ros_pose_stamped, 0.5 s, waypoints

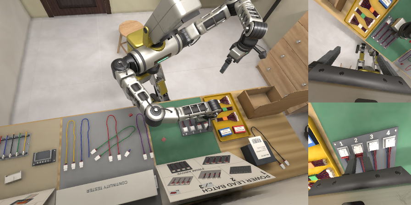R 473 22 33, 0 0 -100, -42 -91 0, 21. L 367 226 305, 0 0 -100, 0 -100 0, 110. Base. Camera 543 -455 914, -33 34 -88, 61 79 8
right_pose: {position: {x: 0.4725, y: 0.0222, z: 0.0330}, orientation: {x: 0.976, y: -0.216, z: 0.000, w: 0.000}}
right_gripper: {position: 0.0209}
left_pose: {position: {x: 0.3671, y: 0.2261, z: 0.3052}, orientation: {x: 1.000, y: 0.000, z: 0.000, w: 0.000}}
left_gripper: {position: 0.1100}
base: {forward: 0.0000, left: 0.0000, turn_left: 0.000}

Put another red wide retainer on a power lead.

right_pose: {position: {x: 0.4857, y: 0.0156, z: 0.0321}, orientation: {x: 0.976, y: -0.216, z: 0.006, w: 0.000}}
right_gripper: {position: 0.0000}
base: {forward: -0.0002, left: 0.0000, turn_left: 0.000}
